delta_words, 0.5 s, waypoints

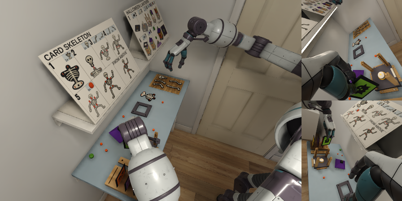R 167 536 870, 1 100 -1, -92 0 -39, 45, tips 21 25 153, 30 90 155, 6 91 154. L -69 697 471, -22 97 3, -5 2 -100, 0, tips 21 -49 153, 34 -67 154, 9 -66 154. Base. Camera 958, 2 69 73, 100 -3 0

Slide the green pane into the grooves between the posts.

R right 0 tipaway 0 open 1t500500500m500500500 L right 40 up 15 away 32 cw 18t503478491i498510496m499510495 B500500500
